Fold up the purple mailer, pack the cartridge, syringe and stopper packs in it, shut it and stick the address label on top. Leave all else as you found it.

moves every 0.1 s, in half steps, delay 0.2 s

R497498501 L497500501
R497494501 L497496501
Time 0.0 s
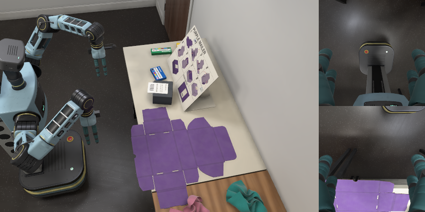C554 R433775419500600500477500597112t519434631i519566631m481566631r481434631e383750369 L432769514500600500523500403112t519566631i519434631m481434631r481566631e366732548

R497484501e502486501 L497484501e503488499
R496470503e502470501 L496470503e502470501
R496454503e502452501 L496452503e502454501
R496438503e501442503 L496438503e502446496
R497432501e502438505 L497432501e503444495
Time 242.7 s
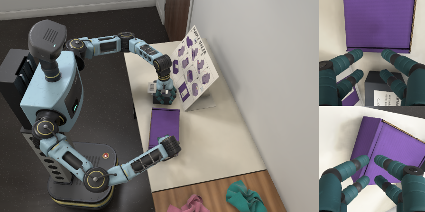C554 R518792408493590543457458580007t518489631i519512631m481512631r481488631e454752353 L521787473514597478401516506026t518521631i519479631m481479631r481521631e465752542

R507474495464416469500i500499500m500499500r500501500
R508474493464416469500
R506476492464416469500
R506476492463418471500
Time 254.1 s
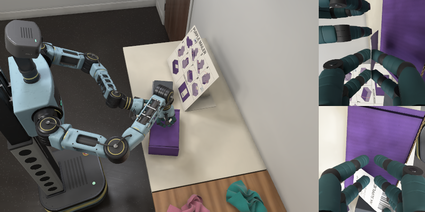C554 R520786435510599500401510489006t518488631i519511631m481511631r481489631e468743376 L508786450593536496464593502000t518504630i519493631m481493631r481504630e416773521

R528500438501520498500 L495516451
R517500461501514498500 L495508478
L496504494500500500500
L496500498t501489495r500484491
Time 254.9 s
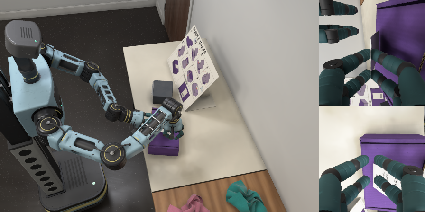C554 R528786420511599500401511506006t518488631i519511631m481511631r481489631e466743369 L508790436593537495463593502000t518504630i519493631m481493631r481504630e418773505

hold
R496496503 L498498504
R497496505 L497498505
hold
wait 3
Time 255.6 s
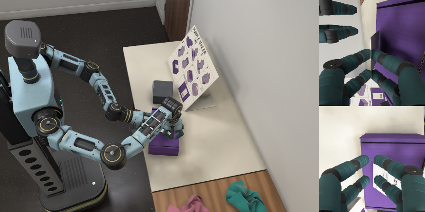C554 R528786421511599500401511506006t518488631i519511631m481511631r481489631e466743370 L508790437593537495463593502000t519504631i519493631m481493631r481504630e418774506

R496502509 L500502500501500503500
R497510521 L502508501501500507500
R495520542e510502529 L504518500500500513500
R496530558 L505526503501500521500
R496536567 L504530502502500523500
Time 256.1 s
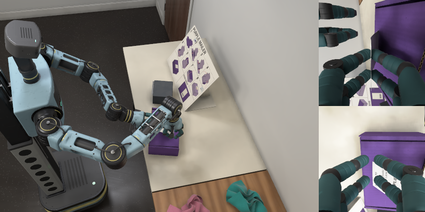C554 R528787422511599500401511506006t518488631i519511631m481511631r481489631e466743371 L508791437592539495461592502000t519504631i519493631m481493631r481504630e418773505

R495540564 L501530503501500525500
R496544549500500500500 L497524501501500521500
R496546531 L496518500501500516500
R497542516 L496510500
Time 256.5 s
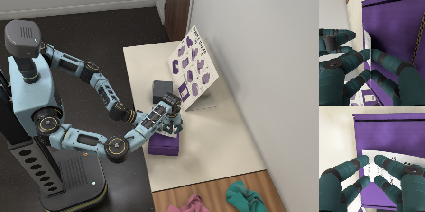C554 R527793433510599499401510506006t518488631i519511631m481511631r481489631e468745377 L509797437586551496449586503000t519504631i519493631m481493631r481504630e419772503

R495538506 L496504500500500504500
R495530502
R497522501
R497516501
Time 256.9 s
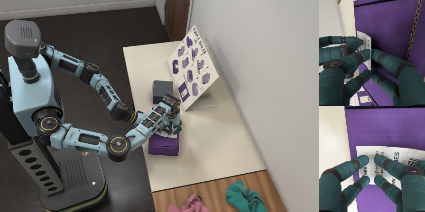C554 R527801435510599499401510506006t518488631i519511631m481511631r481489631e468748380 L509799437583556496444583503000t519504631i519493631m481493631r481504630e419772502

R498516499
Ri500502501
Rm500502501
R503514499498500499500i500503502m500503502
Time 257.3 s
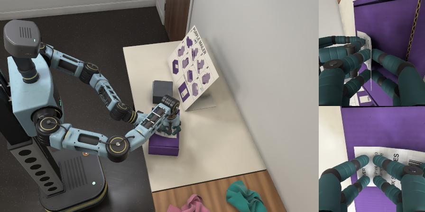C554 R527801436510599500401510506004t518488631i519509630m481509630r481489631e468749381 L509799437583556496444583503000t519504631i519493631m481493631r481504630e419772501

Ri500504502 Lt500489495i500519490m500520489r500485492
Rm500504502
Ri500504502
R500516500i500505502
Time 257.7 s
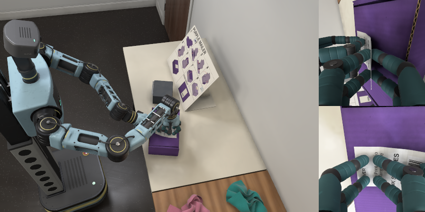C554 R527801436510599500401510505005t518488631i519509630m481509630r481489631e468749381 L509799437583556496444583503000t519504631i519493631m481493631r481504630e419772501

R500518500i500505502m500504502
R500520500i500505503m500504503
Rm500505503
R500522500
Ri500507503
Ri500507504m500506504
R503522499i500508504m500507504
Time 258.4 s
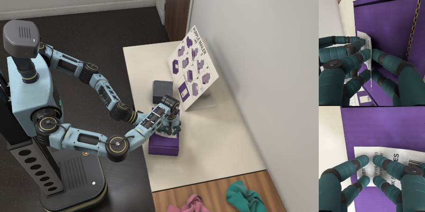C554 R527801436510599500401510505004t518488631i519509630m481509630r481489631e468749381 L509799437583556496444583503000t519504631i519493631m481493631r481504630e419772501

hold
Ri500509504m500508504
Ri500509504m500508504
Ri500509504m500508504
Ri500510504m500509504
R500526500
R500528500i500510504m500509504
hold
Ri500511504m500510504
hold
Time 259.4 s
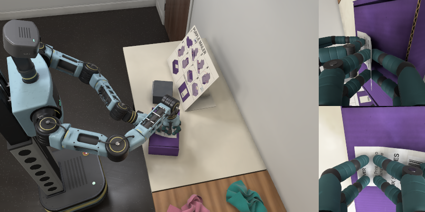C554 R527801436510599500401510505005t518488631i519509631m481509631r481489631e468749381 L509799437583556496444583503000t519504631i519493631m481493631r481504630e419772501

Rm500511504
Ri500512504
hold
Ri500513505m500512504 L502502501
hold
Ri500514505
Rm500513504 Lt499489494i501519489m501520489r501486492
L501500503t500493497i501512494m501512494r501491496
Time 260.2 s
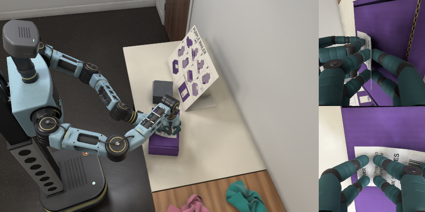C554 R527801436510599500401510505005t518488631i519509630m481510631r481489631e468749381 L509799437583556496445583503000t518504631i519493631m481493631r481504630e419772501

R500530500i500515505m500513505 L499498502t500499499i500502499m500502499r500498499
Rm500514505 L499496502t500502500i500498500m500498500r500502500
L499496502t500505500i500496500m500496500r500505500
Ri500516505 L499496502t500510500i500491500m500492500r500509500
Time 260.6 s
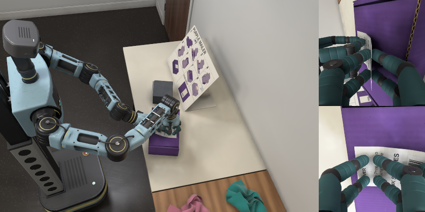C554 R527801436510599499401511506005t518488631i519509630m481510630r481489631e468749381 L509799437583556496445583503000t518505631i519492631m481492631r481505631e419772501

L497494501500502500500t500512500m500492500r500511500
Ri500517505m500515505 Lt500510499i500495500m500495500r500510500
L493494501t501507499r500508499
Rm500515505 L487494500
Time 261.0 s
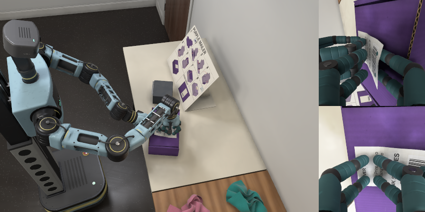C554 R527801436510599500401510506005t518488631i519510631m481510631r481489631e468749381 L509798437583556496445583503016t518516632i519485631m481485631r481514631e419772501

L481494502m500501500
Ri500516505 L477494502t500492498i500512496m500512496r500487496
L473494500t500481493i500525488m500526488r500472488
R501530498 L471496499498500499500t500473486i500536476m500536476r500460476
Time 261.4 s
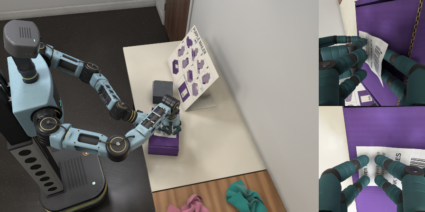C554 R527801436510599500401510505008t518488631i519513631m481513631r481489631e468749381 L508798437583555495445583504020t519520631i519484631m481485631r481520631e419772502

Ri500511504 L469496500499500497500t500480490i500526483m500526482r500470481
Ri500508503m500508503 L467494499t500489494i500513492m500515490r500481488
Ri500505503m500504502 L464494500500502496500t500497499i500505498m500507497r500490495
R504532497i500501502m500501501 L464496500t500501500i500499500m500501499r500495497
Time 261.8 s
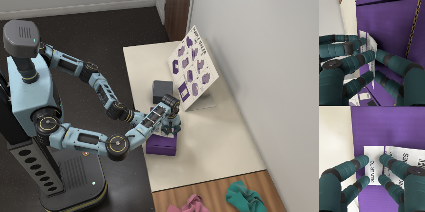C554 R527800436509600500401509505015t518488631i519520633m481519633r481489631e468748381 L505798437584554495446584503000t519509628i519498626m481497627r481508628e418773504

R504532495i500497501m500496500 L464496500t500503501i500496502m500498501r500499499
R506530496i500493500m500494500 L469498500t500504501i500494502m500496501r500501499
Ri500490500m500491499 L471498499t500503501i500493503m500494502r500502500
Ri500488499m500488498 L474496498t500502500i500493502m500494502r500502499
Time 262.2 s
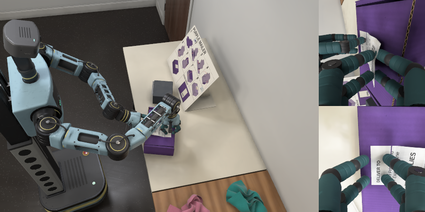C554 R526800436507600500400507505019t518488631i519524634m481523634r481489631e469748382 L501798438585553495447585503001t519513630i519496627m481496627r481510630e417775506

R504530495i500485498m500486497 Lt500502500i500495502m500495502r500501499
Ri500485497m500487497 L483496498t500502500i500496502m500496502r500501500
R506526496i500484497m500494498 Li500497501m500497501r500501499
R507526495i500483497m500499499 Lt500501500i500497501m500497501
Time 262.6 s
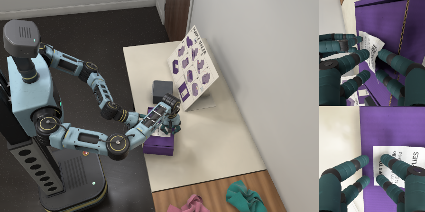C554 R526800436508600499400508506016t518488631i519520633m481513632r481489631e469748382 L499798438585552495448585503012t518516631i519489629m481490629r481514631e416776507

R506528496i500483497m500502500 Lr500501499
Ri500487497 Lt500501500
R504518497i500493499m500503501 L496498500t500499500i500498501m500497501r500501500
R504506497i500498500m500503502 L497498501
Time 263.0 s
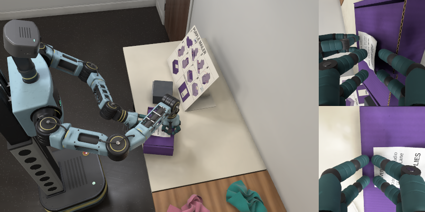C554 R526801436509600499401509505000t518488631i519505630m481509630r481489631e468749382 L498798437585553495447585503015t518517631i519486630m481487630r481516631e416777508

R504494497i500504501 L502498501
R501482498i500508501m500504503
R489478499t500501500m500503503 L503500499
R473480505499502497500i500506501m500501501
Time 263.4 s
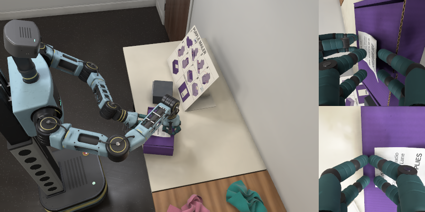C554 R527801436510599500401510505000t518488631i519504630m481511630r481489631e468749381 L498797438585553495447585503016t518516631i519484631m481485631r481516631e416777508

R459488507502502496500m500499499
R456498508502502496500m500498499 L496498503
R465510508
R480518504 L499500502
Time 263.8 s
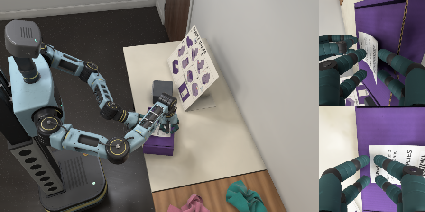C554 R523798436512599500401512506005t518489631i519511631m481512631r481489631e468748378 L498797437585553495447585503016t518516631i519484631m481484631r481517631e416776508

R489524504500500500500
R495526502
R497524501
R500526500
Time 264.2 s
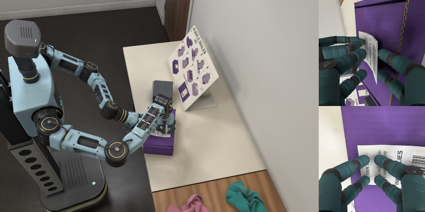C554 R520801437512599500401512507005t518489631i519510631m481511631r481489631e467749376 L498797437585553495447585503016t518516631i519484631m481484631r481517631e416776508

hold
Ri500505502m500504502
R503524499i500505503m500505502
Ri500506503m500505503
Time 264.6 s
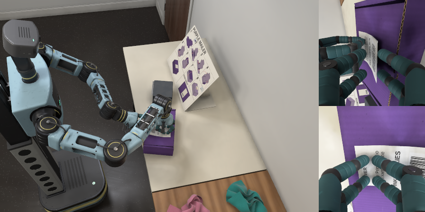C554 R519802437513599500401513507002t518489631i519508629m481508629r481489631e467750376 L498797437585553495447585504016t518516631i519484631m481484631r481517631e416776507

Ri500507504m500506503
hold
Ri500508504m500507504
Ri500509504m500508504
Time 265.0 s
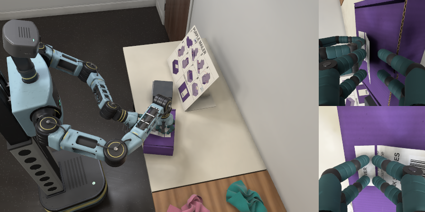C554 R520802437513599500401513507002t518489631i519508629m481508629r481489631e467750376 L498797437585553495447585503016t518516631i519484631m481484631r481517631e416776507

Ri500510505m500509504 L504502500
Rm500509505 L507504499
Ri500511506m500510505
R502524501i500512506m500511505
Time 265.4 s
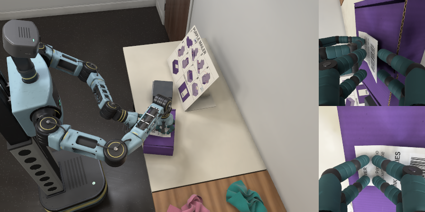C554 R520802437513599500401513507002t518489631i519508629m481508629r481489631e467750376 L498797437585553495447585503016t518516631i519484631m481484631r481517631e416776507

Ri500513506
Ri500514506m500512505
Rm500513505
Ri500515505
R502528501i500516505m500514504
R502530501
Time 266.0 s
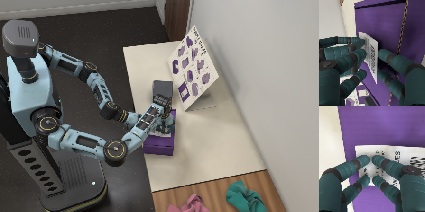C554 R520801437513599500401513507002t518489631i519508630m481508631r481489631e467750376 L498798437585553495447585504016t518516631i519484631m481484631r481517631e416776507

Ri500517505m500515504
Rm500515505
R500532500i500518506
Rm500516505
Ri500519506
Rm500517505
Ri500520506
Ri500521506m500518505
hold
Ri500522506
Rm500519505 L499502502
Ri500523506 L492502503
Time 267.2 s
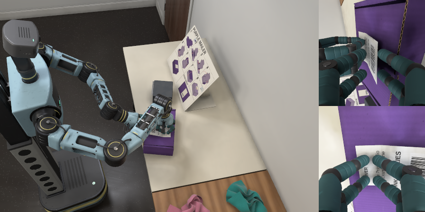C554 R520801437513599500401513507003t518489631i519509630m481509630r481489631e467750376 L498798437585553495447585503016t518516631i519484631m481484631r481517631e416776507

Rm500520505 L479500503
Ri500524506m500520506 L462500504e494506517
L454504509499498497500
L453514519499498493500
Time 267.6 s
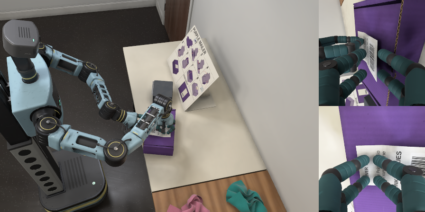C554 R520801437513599500401513507004t518489631i519509630m481510630r481489631e467750376 L496797437585553495447585503016t518516631i519484631m481484631r481517631e416777508

Ri500524506 L457528528498500486500
Rm500520505 L465542536499500479500
L473554533499500479500
Ri500525506 L486562524
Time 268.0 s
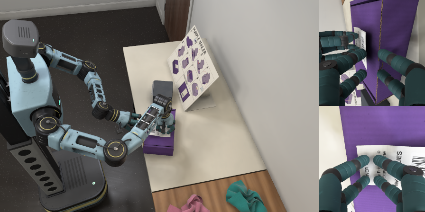C554 R520801437513599500401513507005t518489631i519510630m481510631r481489631e467750376 L488800440587548495452588503016t518516631i519484631m481484631r481517631e413780513

L500560513499500493500e483516512
L513552506
Rm500521505 L517538502
L518522500
